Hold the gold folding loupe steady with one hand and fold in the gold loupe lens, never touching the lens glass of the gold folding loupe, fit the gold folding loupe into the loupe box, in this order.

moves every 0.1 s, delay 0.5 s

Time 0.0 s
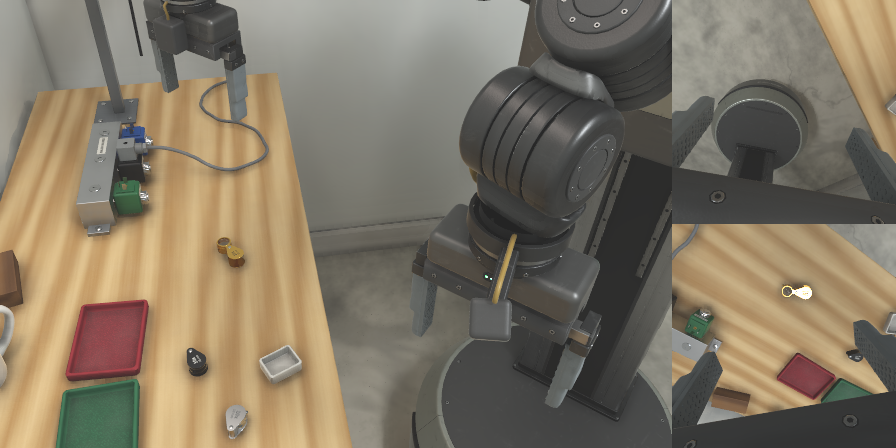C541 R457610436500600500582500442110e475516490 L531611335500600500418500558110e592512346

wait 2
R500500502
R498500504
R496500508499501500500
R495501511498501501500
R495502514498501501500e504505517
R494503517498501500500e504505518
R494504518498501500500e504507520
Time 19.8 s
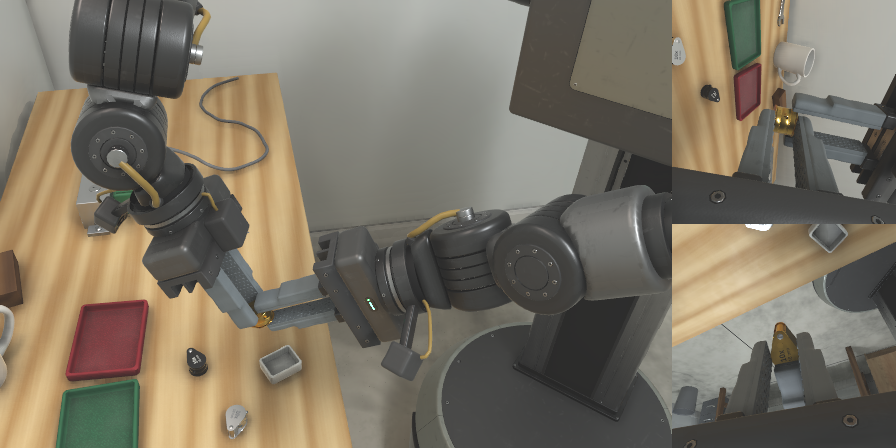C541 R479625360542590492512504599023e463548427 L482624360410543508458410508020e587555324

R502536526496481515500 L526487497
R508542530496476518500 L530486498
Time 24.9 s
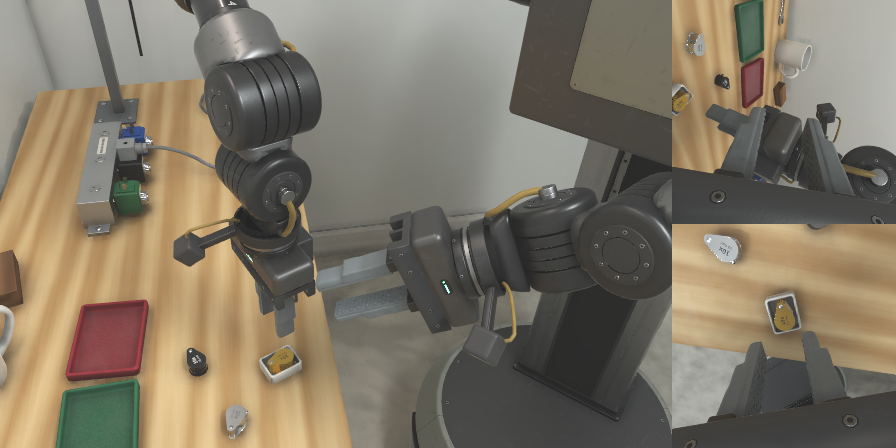C541 R482650378500600500446500584031e461553429 L498617358410542508458410508032e597546317

hold
hold
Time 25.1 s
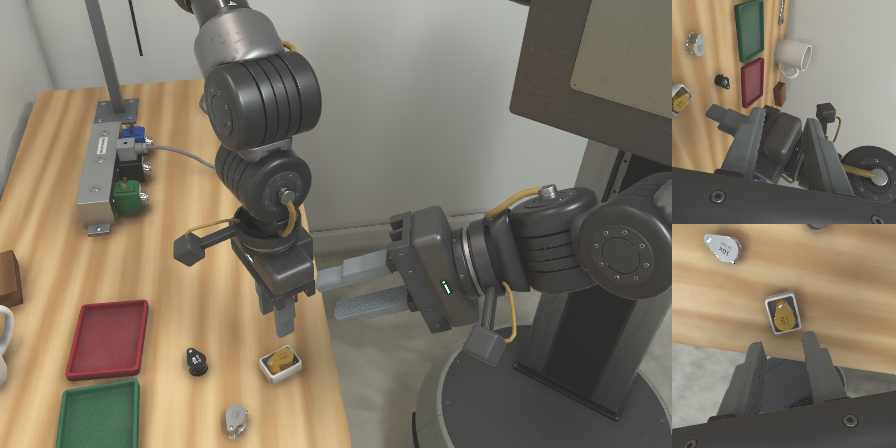C541 R482650378500600500446500584031e461553429 L498617358410542508458410508032e597546317

done
